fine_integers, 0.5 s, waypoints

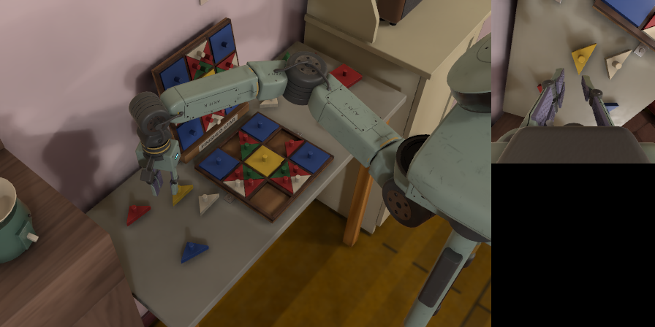R 728 253 70, -1 0 -100, -89 -45 1, 30. Base. Camera 56 736 1133, 41 -48 -77, -77 -64 -1
72813,25309,6993,26657,-16475,-145,3028,0,0,0

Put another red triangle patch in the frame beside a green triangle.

76852,32778,6423,28402,-13422,29,3028,-8,-8,0
